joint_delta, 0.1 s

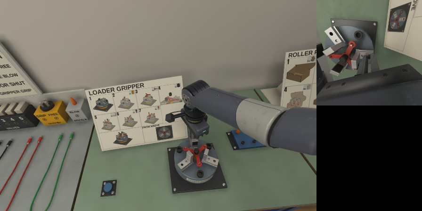R joints -29 39 70 0 70 97, 512 248 134, 0 -1 -100, 93 37 0, 11. Torso joints 524. Base. Camera 173 343 683, 69 4 -72, -4 -99 -10

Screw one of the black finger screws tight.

R501500498502502779490 B500500500
